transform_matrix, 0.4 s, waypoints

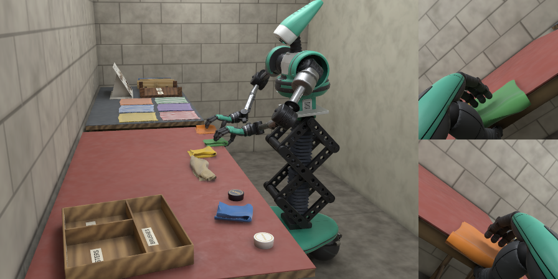R 454 -206 7, 67 6 -74, 74 5 67, 50, tips 15 15 124, 21 80 125, 4 80 125, -13 79 122, -28 81 109. L 448 45 6, 67 -1 -74, -74 2 -67, 49, tips 15 -16 124, 21 -79 125, 4 -80 125, -13 -79 122, -28 -81 110. Base. Camera 847 2155 641, -15 -95 -28, -99 16 0
right matrix: -0.073 0.738 0.671 0.454 0.997 0.048 0.055 -0.206 0.008 0.673 -0.739 0.007; gripper: 0.050; thumb: 0.015 0.015 0.124; index: 0.021 0.080 0.125; middle: 0.004 0.080 0.125; ring: -0.013 0.079 0.122; little: -0.028 0.081 0.109
left matrix: -0.023 -0.742 0.670 0.448 -1.000 0.022 -0.010 0.045 -0.007 -0.670 -0.743 0.006; gripper: 0.049; thumb: 0.015 -0.016 0.124; index: 0.021 -0.079 0.125; middle: 0.004 -0.080 0.125; ring: -0.013 -0.079 0.122; little: -0.028 -0.081 0.110
base: 0.000 0.000 0.000

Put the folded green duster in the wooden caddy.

right matrix: -0.073 0.738 0.671 0.450 0.997 0.048 0.055 -0.206 0.008 0.673 -0.739 0.011; gripper: 0.037; thumb: 0.015 0.021 0.124; index: 0.021 0.074 0.125; middle: 0.004 0.073 0.125; ring: -0.013 0.073 0.122; little: -0.028 0.075 0.109
left matrix: -0.023 -0.742 0.670 0.445 -1.000 0.022 -0.010 0.045 -0.008 -0.670 -0.743 0.008; gripper: 0.036; thumb: 0.015 -0.022 0.124; index: 0.021 -0.073 0.125; middle: 0.004 -0.073 0.125; ring: -0.013 -0.071 0.122; little: -0.027 -0.074 0.110
